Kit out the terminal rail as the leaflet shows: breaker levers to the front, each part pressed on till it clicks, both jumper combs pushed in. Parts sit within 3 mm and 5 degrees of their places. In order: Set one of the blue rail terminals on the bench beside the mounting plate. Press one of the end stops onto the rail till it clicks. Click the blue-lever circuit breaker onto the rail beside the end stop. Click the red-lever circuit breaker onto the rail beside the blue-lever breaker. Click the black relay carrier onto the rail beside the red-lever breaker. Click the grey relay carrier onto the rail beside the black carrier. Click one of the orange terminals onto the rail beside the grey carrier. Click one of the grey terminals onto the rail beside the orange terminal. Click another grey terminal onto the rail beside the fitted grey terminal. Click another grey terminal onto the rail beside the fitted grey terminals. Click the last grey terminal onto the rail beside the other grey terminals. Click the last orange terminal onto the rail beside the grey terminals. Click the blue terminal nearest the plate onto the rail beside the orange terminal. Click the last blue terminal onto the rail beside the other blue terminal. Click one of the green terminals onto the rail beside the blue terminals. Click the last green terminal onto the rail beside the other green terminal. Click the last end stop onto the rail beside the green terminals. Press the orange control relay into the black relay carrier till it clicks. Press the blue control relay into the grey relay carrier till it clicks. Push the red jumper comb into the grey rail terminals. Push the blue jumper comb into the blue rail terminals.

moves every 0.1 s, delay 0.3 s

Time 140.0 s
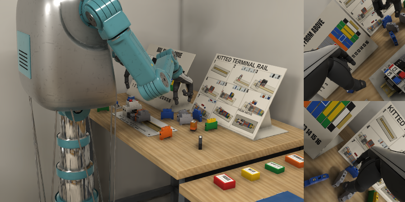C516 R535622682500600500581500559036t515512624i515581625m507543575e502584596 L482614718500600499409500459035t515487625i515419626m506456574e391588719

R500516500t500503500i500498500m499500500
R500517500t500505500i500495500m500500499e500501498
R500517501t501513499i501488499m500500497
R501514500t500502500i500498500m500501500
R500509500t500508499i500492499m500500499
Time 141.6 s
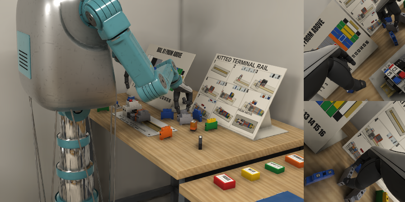C516 R535632682500600500581500559020t515522624i515570625m506544567e501585595 L482614718500600499409500459035t515487625i515419626m506456574e391588719

R473459492500502500500t502519496i502482496m500501498
R457464487500504500500
R446475483500505501500t502521495i503480494e482511495
R441487482500505501500i503479493m500500499e477512495
R441497483499505500500t502522494i503477493m500500499e473512495
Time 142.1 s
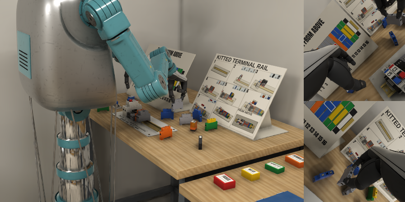C516 R524616679501600501582499557020t515523624i516570626m506545565e499587593 L482614718500600499409500459035t515487625i515419626m506456574e391588719

R452505486499504500500
R466510490500503501500
R481511494 L500500500
R491510498
R497506500499500500500
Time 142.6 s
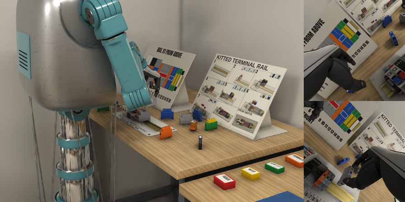C516 R497615671500600501587499550020t515523624i517570626m506545564e486593590 L482614718500600499409500459035t515487625i515419626m506456574e391588719

R499502500
R500500500
hold
R500501500
R501508501500502500500
R501515501499503499500
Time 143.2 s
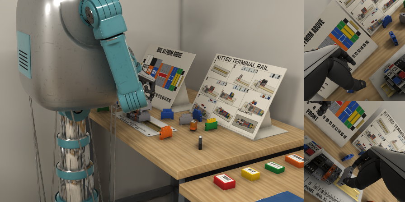C516 R495618670500600500587500550020t515523624i517570626m506545564e485593589 L482614718500600499409500459035t515487625i515419626m506456574e391588719

R500520501
R500522501
R500518501
R499512502
R499508502
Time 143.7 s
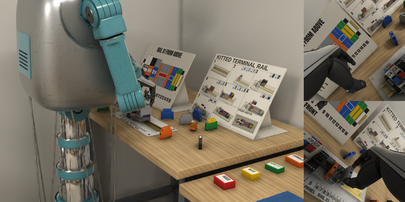C516 R495627670501600499588500547020t515523624i517570626m506545564e483594588 L482614718500600499409500459035t515487625i515419626m506456574e391588719

R499507501
R499509500e502500498
R499511499t503522494i501478493m500500499
R499510499
R499512498
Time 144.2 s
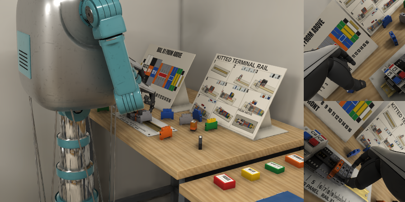C516 R495631671501600500588499547020t515523624i516569625m506545564e482594587 L482614718500600499409500459035t515487625i515419626m506456574e391588719

R499513497498501501500t502522494
R499514497
R499515497498500501500
R499515496
hold
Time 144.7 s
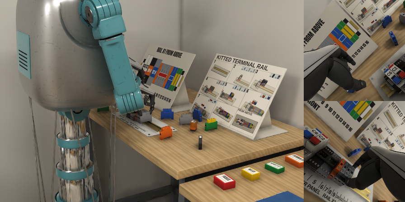C516 R495632671501600500588499547020t514522624i514569625m506545563e482594587 L482614718500600500409500459035t515487625i515419626m506456574e391588719

hold
R500509498t501511498i502489498
R500503500t500501500i500500501
R500501501t500499500i500501500
R500501500t500499500i500501500
Rt500498500i500502500
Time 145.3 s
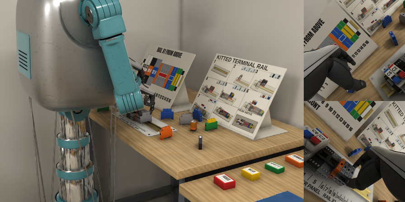C516 R495632671500600499588500547021t514521624i514571626m506545563e482594588 L482614718500600499409500459035t515487625i515419626m506456574e391588719

R500499500t500498500i500502500
Rt501492500i500509500m500499504
R501497500t501498500i500504500m500499506
R501488500t501494500i501507500
R503478498m500500506 L501500499
R512468490m500500505e513497497 L509501492500502500500
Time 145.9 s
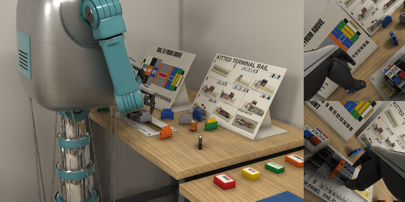C516 R495632671500600498588501547029t514516624i514576625m506544565e482594588 L482614718500600499409500459035t515487625i515419626m506456574e391588719

R524462479500499500500m500500505e522495489 L519501483500503500500
R535466468i500501500e526493476 L533500470500505500500
R542475460500498500500e526490464 L544500460500507500500
R544483455500498500500e524486454 L550500455500508500500
R544488453500498500500e521482448 L552501453500508500500e554499482
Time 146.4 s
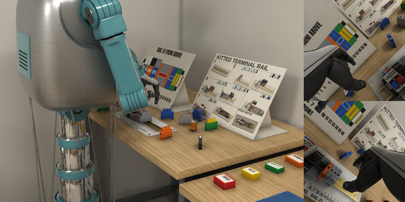C516 R502616665500600499588500548035t515512624i515581625m506543573e490592583 L488614713500600499407500462035t515487625i515419626m506456574e400591716

R542493451500498500500e517478444 L552502452500508499500e555490495
R540497449 L552503453500508499500e554486493
R538501448501499500500 L551506455500507499500e550487480
R534504449501498500500 L549508455499507499500e545486473
R526508457 L541510462499506499500e538483482
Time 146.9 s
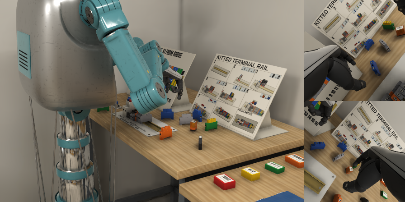C516 R525609640500600499586500551035t515512624i515581625m506544574e500581554 L515615689500600500403500476035t515487625i515419626m506456574e430588708

R518510469500499500500 L530512473499505499500e530482493
R510510483 L517513486e518488499
R504508492 L508511494499501499500e508494501
R501505497 L502507498e502499502
L500502500500500500500
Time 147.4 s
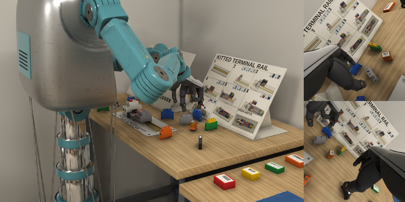C516 R540612618500600500585500553035t515512624i515581625m506544574e500566533 L537620669500600500401500487035t515487625i515419626m506456574e449580700

hold
R500500500
L500501500t500497500i500503500
L500506500
L500512501t501490499i501510499m500500498e500499503
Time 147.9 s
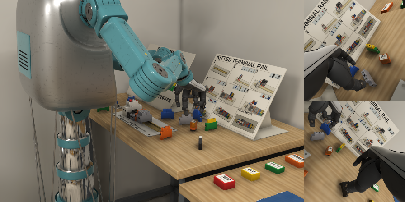C516 R540614616500600500585500553035t515512624i515581625m506544574e500566532 L538622668500600500401500487035t515487625i515419626m506456574e450580700

L500516501t500499500i500502500m500501500e501497506
L500518501500499500500t501490499i501510499m500500499e502497506
L500517500t500503500i500497500m500500501e502498504
L500514500t500499500i500502500e501498503
L500509500t499497500i499503500
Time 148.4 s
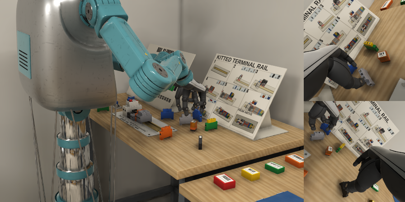C516 R540614616500600500585500553035t515512624i515581625m506544574e500566532 L538629668500600500401500487025t515481625i515426625m506457574e450579702

Li500504500
L500502500i500504500
L500501500t501496499i501504499
Lt501488497i501512497m500500498
Lt502480495i503520495m500500497
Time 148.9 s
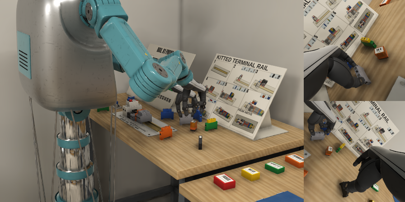C516 R540614616500600500585500553035t515512624i515581625m506544574e500566532 L538633668500600500401500487021t515478625i515428625m506456574e451578702

L500499500t502479494i503521494
L499489500t502479494i503521494m500500497
L497478500500499500500t502478494m500500497
L485466500500496500500m500500497
L471459500500492500500m500500497
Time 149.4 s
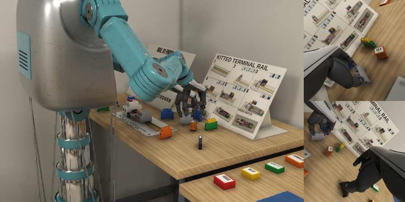C516 R540614616500600500585500553035t515512624i515581625m506544574e500566532 L537630668500600500401500486018t515477624i516430625m507456570e450578703

L456464499500488500500e481509512
L445475499500486500500m500500497e475513509
L440488499500484501500e470517503
L441497499500484501500m500500497e469518499
L452505498500487501500e472515497
